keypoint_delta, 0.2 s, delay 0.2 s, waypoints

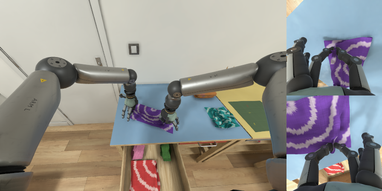R 154 578 346, 3 100 8, 93 0 -37, 0, tips 0 -13 145, 23 78 145, 0 5 147, -23 77 146. L -83 579 443, -1 100 -4, 53 4 85, 0, tips 0 9 145, 23 -78 145, 0 -5 148, -23 -78 145. Base. Camera 1411, 0 69 73, 100 0 0

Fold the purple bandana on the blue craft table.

R500500500500500500501500500t500516493i500500500m500477487r500500500 L501501501t500469480i500500500m500546461r500498499 B500500500
